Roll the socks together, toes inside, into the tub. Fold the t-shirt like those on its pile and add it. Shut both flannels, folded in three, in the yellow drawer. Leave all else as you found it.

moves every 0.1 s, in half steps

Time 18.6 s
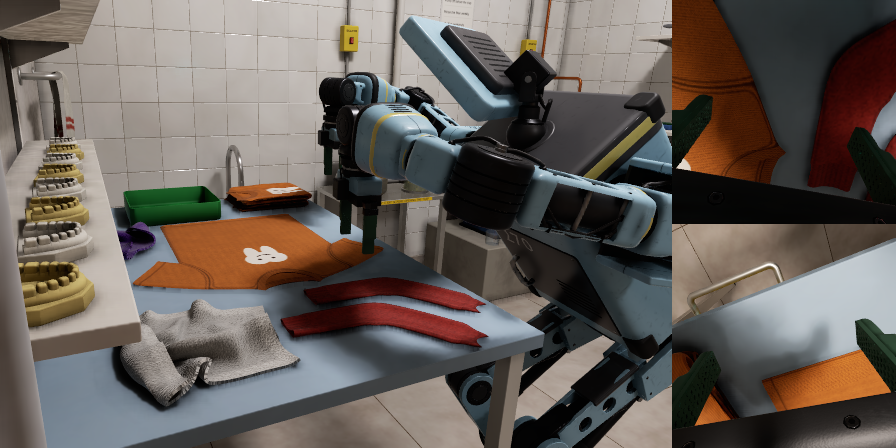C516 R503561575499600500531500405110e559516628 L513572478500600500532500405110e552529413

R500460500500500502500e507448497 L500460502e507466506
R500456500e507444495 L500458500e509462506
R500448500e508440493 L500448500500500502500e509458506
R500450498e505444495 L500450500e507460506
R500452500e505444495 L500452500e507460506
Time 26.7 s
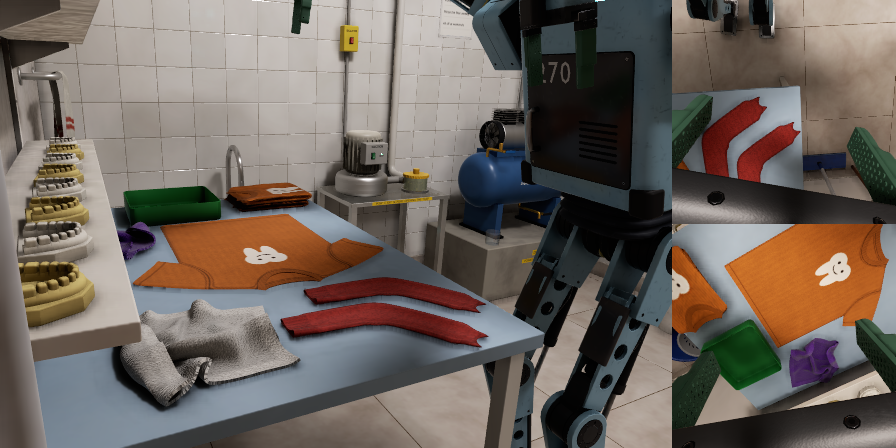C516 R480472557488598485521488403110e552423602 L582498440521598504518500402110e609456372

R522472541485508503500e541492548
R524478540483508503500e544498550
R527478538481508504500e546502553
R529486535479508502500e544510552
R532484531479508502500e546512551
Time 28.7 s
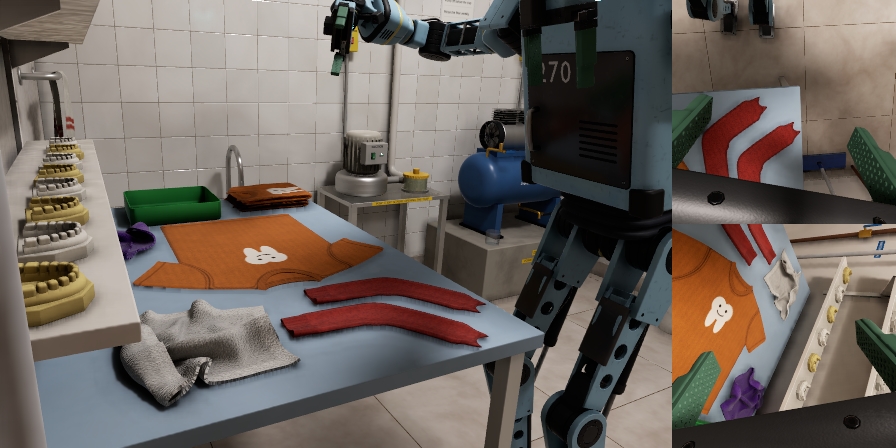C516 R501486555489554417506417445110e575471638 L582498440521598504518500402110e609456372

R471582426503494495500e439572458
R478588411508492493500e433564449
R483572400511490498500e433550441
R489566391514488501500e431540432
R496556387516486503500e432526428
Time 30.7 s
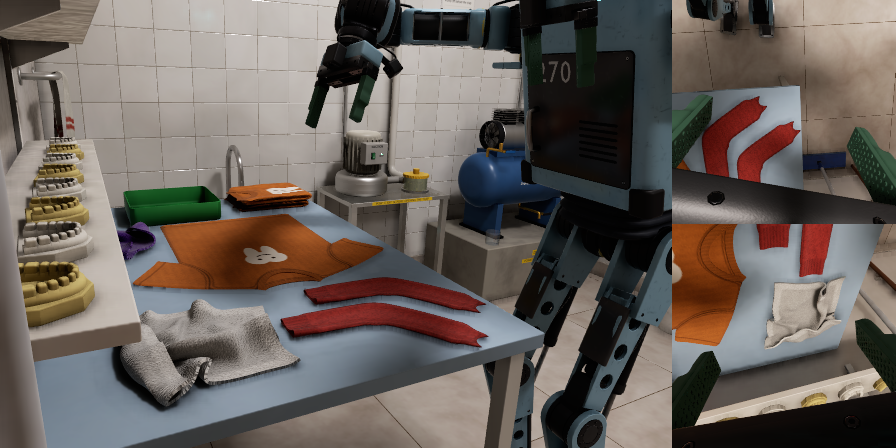C516 R501516466473587459564485425110e527468567 L582498440521598504518500402110e609456372

R499494475510494519500e499474465
R499492477509496516500e500476469
R497496483507496514500e501482476
R497494487504496511500e501486484
R497494493502498509500e502488490
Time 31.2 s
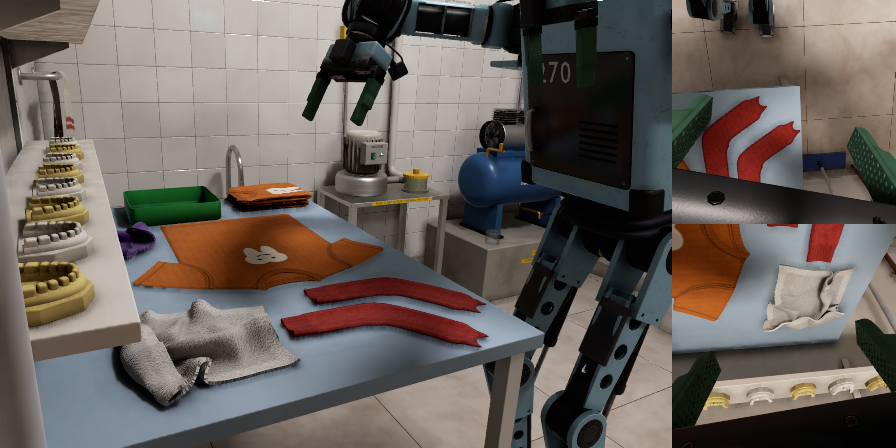C516 R501514461463585463569499427110e527463559 L582498440521598504518500402110e609456372

R499498496
R500500498
hold
hold
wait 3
R500502502
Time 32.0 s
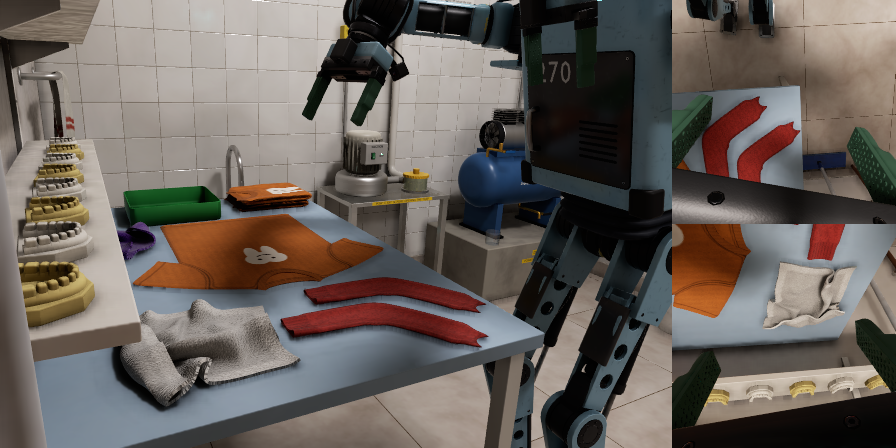C516 R501514461462585463569500427110e527462559 L582498440521598504518500402110e609456372

hold
hold
hold
R500506500 L500504500e496510499
R500522500502500498500e492540498 L498514500500500498500e486538497
R500538500e482576498 L498530500e472568496
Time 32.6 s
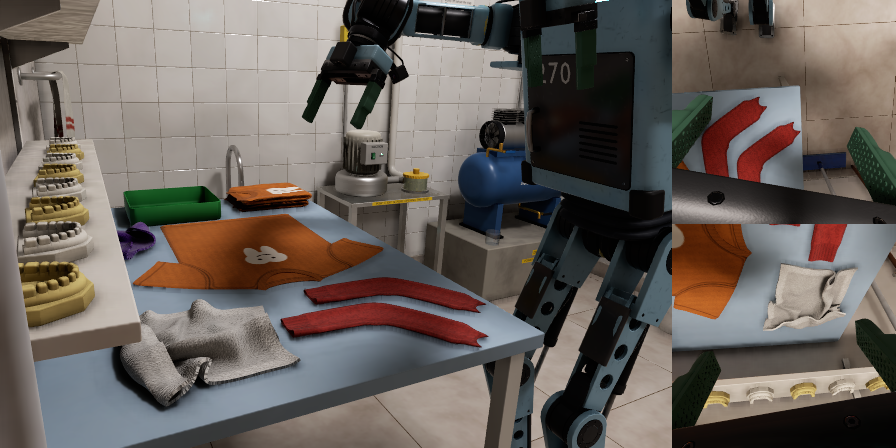C516 R501517461462585464569500427110e526465559 L582499440521598504518500402110e608459372

R500548500500500498500e475594501 L498542500500500498500e464588494
R500552500500500498500e475600501 L500548500500500498500e464596494
R500550500e482600498 L500550500e468596497
R500546498e484588497 L502548500e471584500
R500540498e487578495 L502544500e473574500
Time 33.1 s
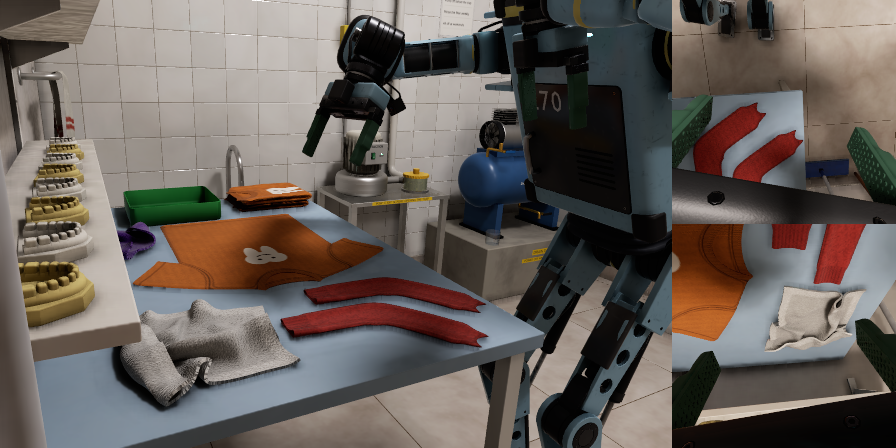C516 R501531461464586464568499427110e521492558 L581512440523597505518500402110e599484371

R500538500e489572496 L500540500e475570503
R500536500500498502500e491568496 L500536500e477566503
R500532500e491564494 L500536500e479562504
R500534500e493564492 L500538500500500502500e481562504
R500538498e496564491 L500538500e483558504
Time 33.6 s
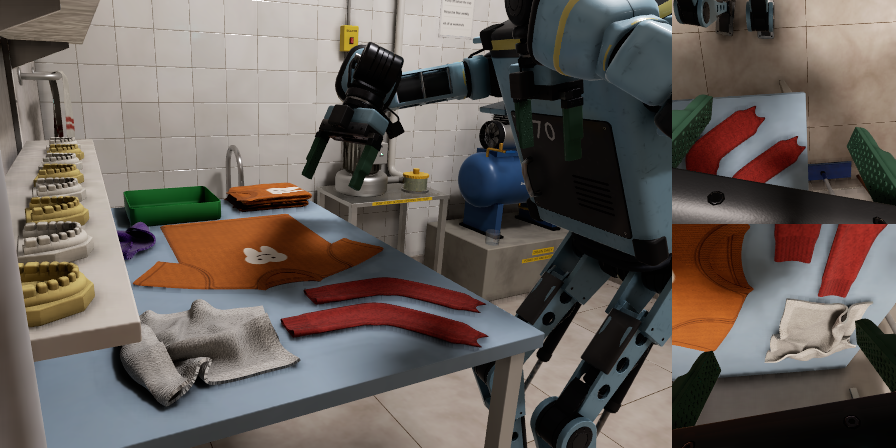C516 R501541461463586464569499427110e518510557 L581523439522597504518500402110e593502371

R500534498e496558491 L500534500e485546503
R500536500e497562493 L502538500e488544499
R500536500500500502500e498564491 L502538500e490542500
R500538500e500566492 L500538500500500502500e490542500
R500538500e502568490 L500540500e492542500
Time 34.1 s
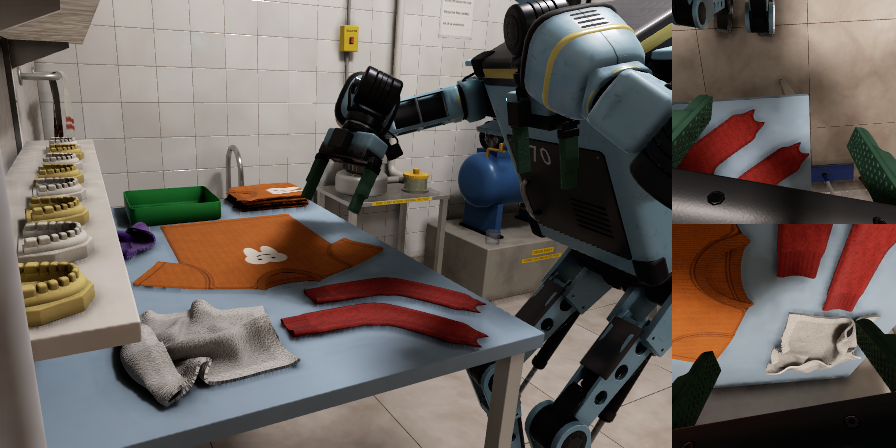C516 R501551461462585464569499427110e518527555 L582533440521598504518500402110e590514371

R500534500e503566488 L500538500e492540498
R500524500e501560486 L498530500500500498500e490534500
R500514500500500502500e505546487 L498518500
R500502500e506522491
hold
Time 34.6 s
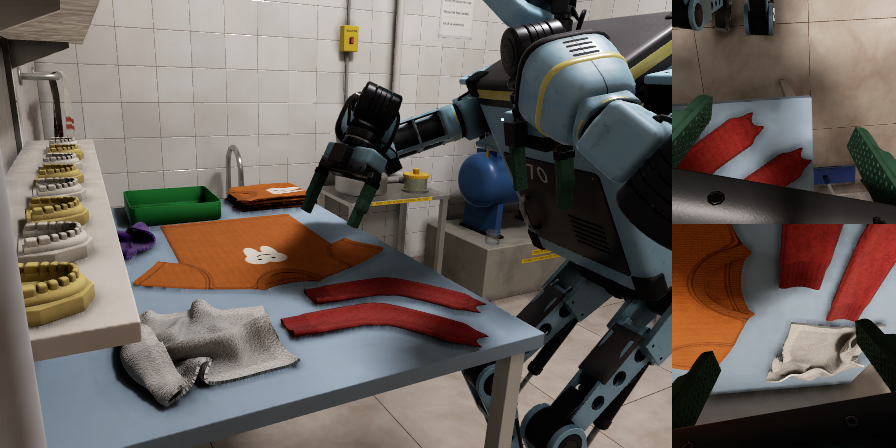C516 R501555461461585463569500427110e519540552 L581539440521598504518500402110e588521371

hold
hold
hold
R499510494500500500491 L491518504498488502492e505496495
R499520487500500500482 L480534508497476505483e512490490
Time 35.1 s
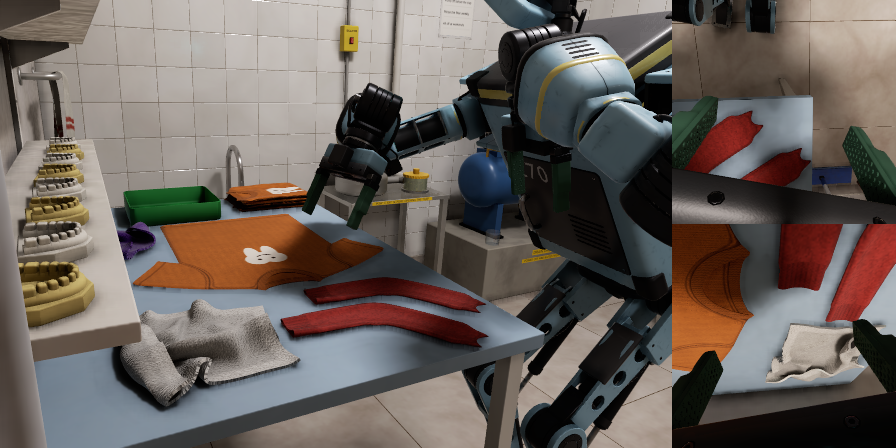C516 R501557460461585463569500427099e519541552 L580542440520598504524499403096e589520371

R499524485 L474540509497470505500e512486492
R499522487502500500491 L473538511495470505491e506484493
R499522487 L473540511494472507500e503484495
R499522485500500500491 L474540509496472507492e505488495
R499522485 L474540509496470507500
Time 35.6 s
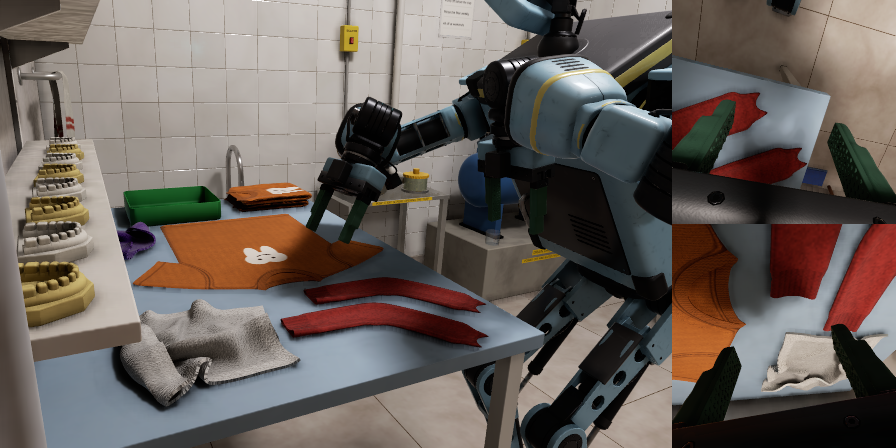C516 R500563456461585464569500427074e520543549 L573553443514599505549497413076e590517370

R499522485500500500491 L474538509496470507492
R497520487 L473538511496472507500
R499520485500500500491 L473540511496472507491
R499520485 L474540509495472505500
R499522485500500500491 L476538509495472505492
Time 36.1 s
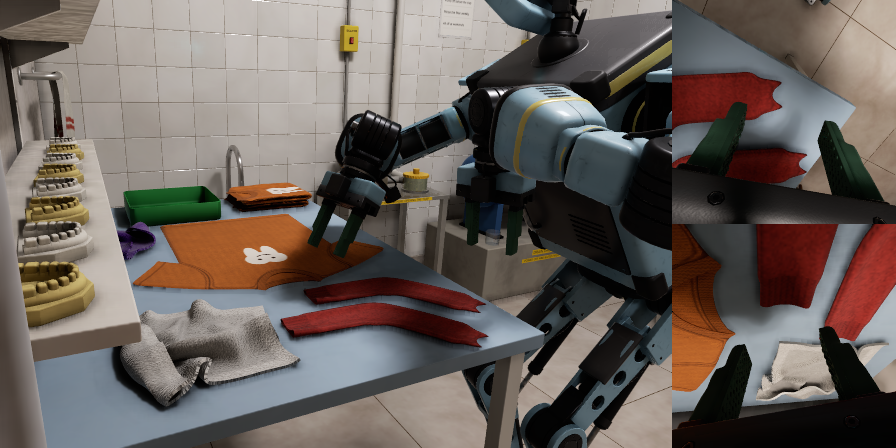C516 R500568453461585464569501427050e521545547 L566563445507600503571497430053e588521372

R499522487 L474538509496472507500
R499522487500500500491 L474538509496472507491e490514510
R499520485 L476540509494470507500e487514512
R499518485 L476536509494472507500
R498512491 L485522505499484504500
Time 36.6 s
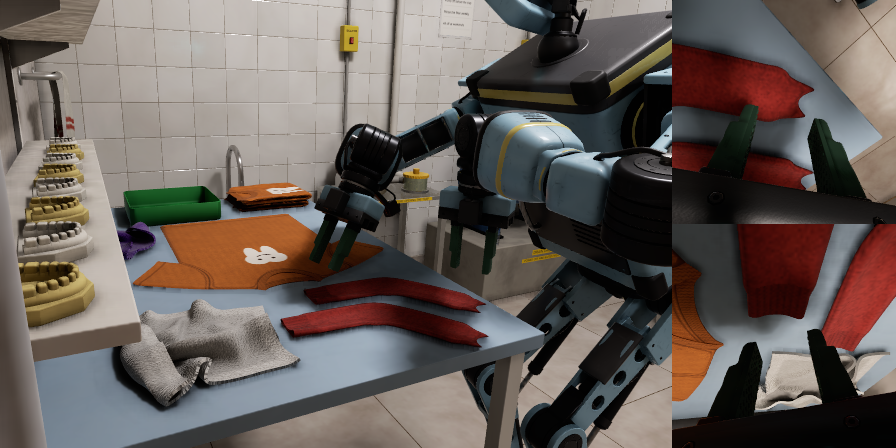C516 R499573449461585464569501427038e523547544 L559573448501600500587499450042e584526375

hold
L500500500
hold
R500502502 L500502500
R498512500 L498514500
R497524495 L498528502498500502500
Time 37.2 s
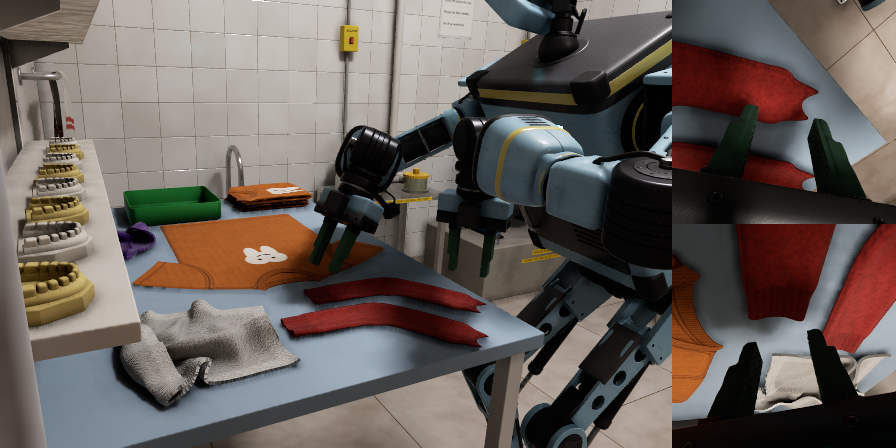C516 R499574449461585464569501427038e523548544 L559575448501600500587500450042e585527375

R497532493498500498500 L498534502
R497530493 L496534501
R495528495 L496534501
R497528495 L498532502
R499522496 L498524502
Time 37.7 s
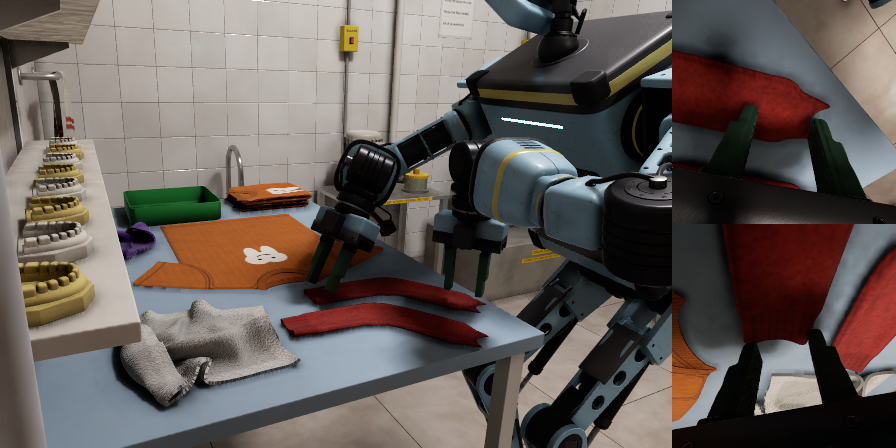C516 R498583447462585464569499427038e525551543 L558584448500600499587500450042e585532376

R498516498 L498516502
R500514500 L500512500
R500512502 L500512500
L500508500
R500502500
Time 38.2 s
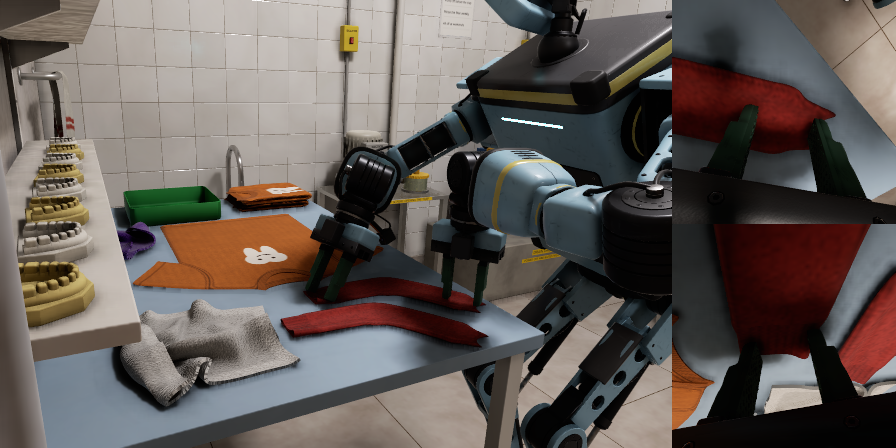C516 R498586447462585463569499427038e526553543 L558587448500600499587500450042e586534377

hold
hold
R500506500 L500506500
R500510500 L500510500
R500512500
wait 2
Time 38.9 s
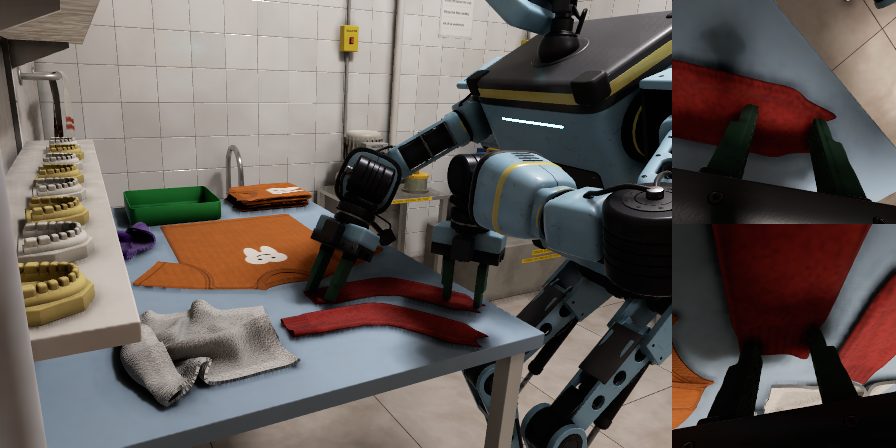C516 R498586447462585463569499427038e526553544 L558588448500600499587500450042e586535377

R500508500502502498497 L500504498500500500495
R500504500502502498490 L500504498500500500490
R500504500500500500500
hold
hold
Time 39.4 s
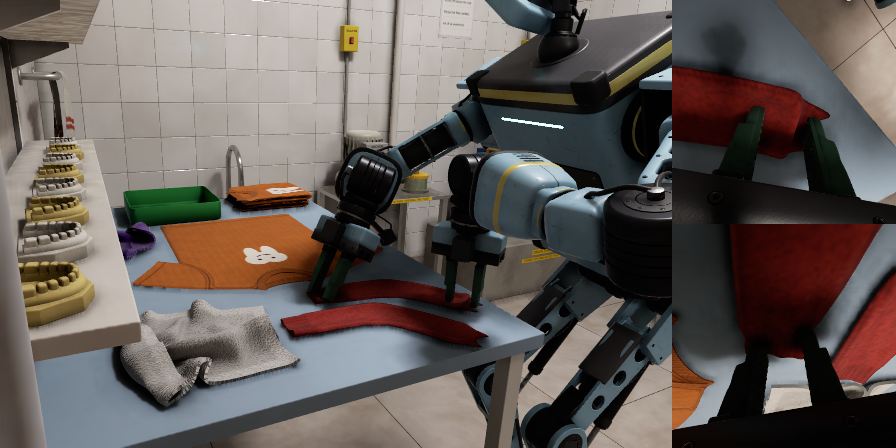C516 R498586447461585463568499427028e526553543 L558588448499600500587500450032e586535377

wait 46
R500504502500500498494 L500502500500500498490
L500502500500500498490
hold
R500504500502500500500 L500504498498500500503
R498504500502500500494 L500504498498500500496
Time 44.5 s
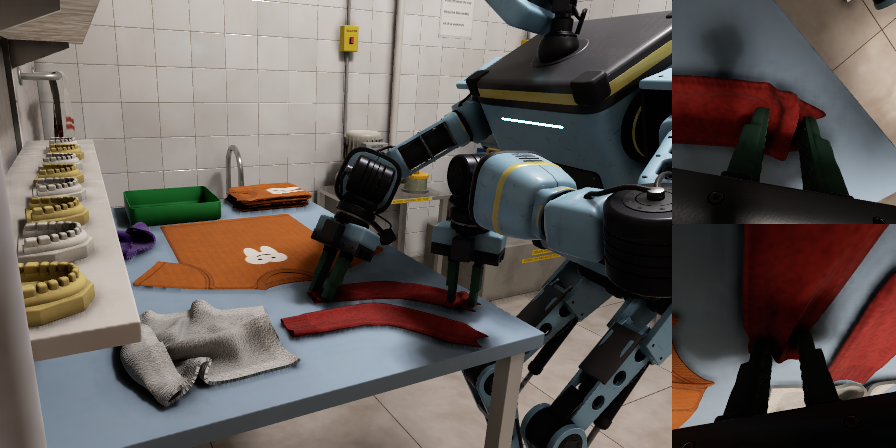C516 R498586447462585463568499427023e526553544 L558588448500600500587500450026e586535377

hold
hold
L500504500500500500491
hold
hold
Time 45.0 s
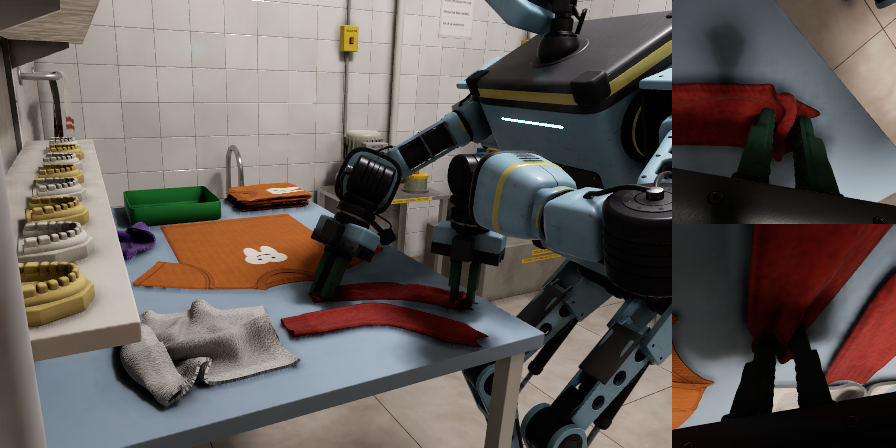C516 R498586447462585464568500427017e526553543 L558588448499600499587500450017e586535377

R500504500500500500494 L500504498500500498495
hold
hold
hold
R498504502500500500497 L500504498498500500495
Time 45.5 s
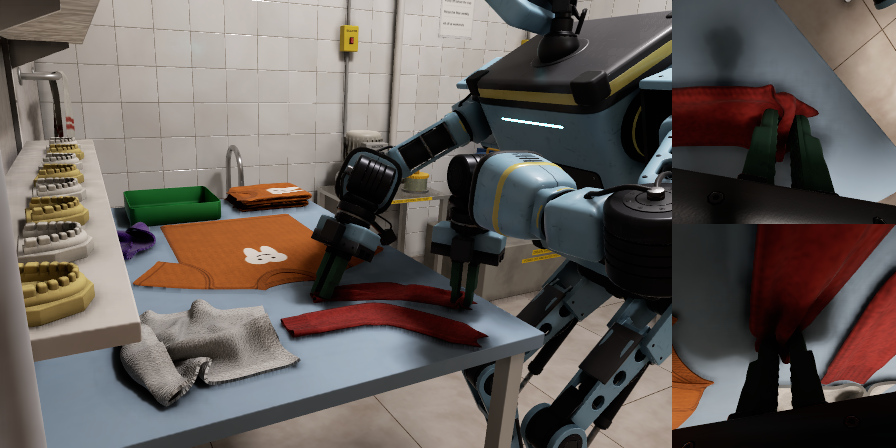C516 R498586447462585463569499427011e526553543 L558588448500600500587500450012e586535377

R498504502500500500497
L500504500500500500504
R498504500502500500495 L500504500500500500495
hold
hold
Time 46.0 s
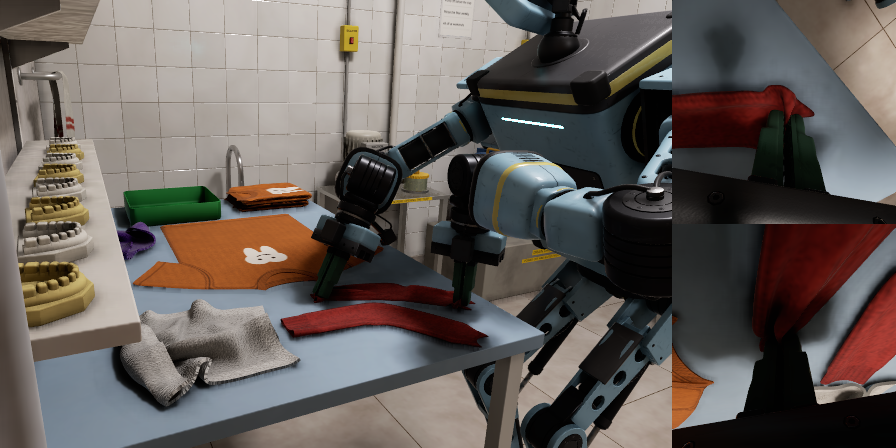C516 R498586447462585464569500427003e526553543 L558588448499600499587500451003e586535377

hold
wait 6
R498492500 L500492498
R498480498e492486498 L499480496
R501470496e491482496 L499472496
R501472496 L498472498
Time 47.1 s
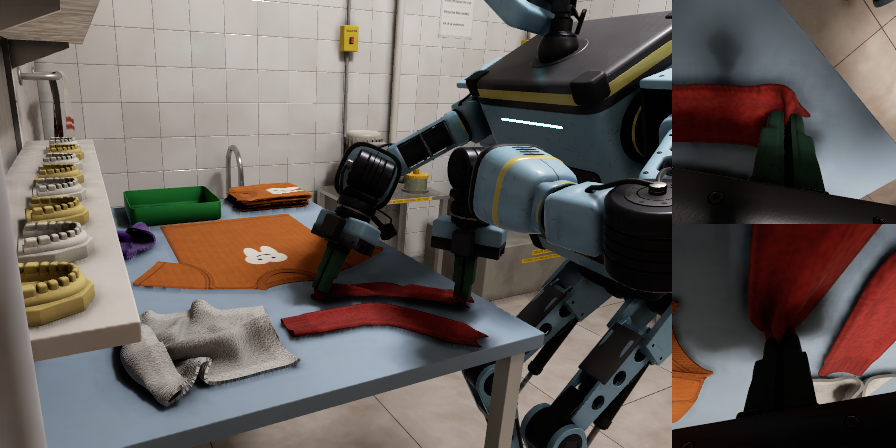C516 R498582447462585464569500427003e525551543 L558585448499600499587500450003e586533376

R500482498 L498482500
hold
L500500500
hold
R498498498 L500496498
R494482489 L496482489500500498500
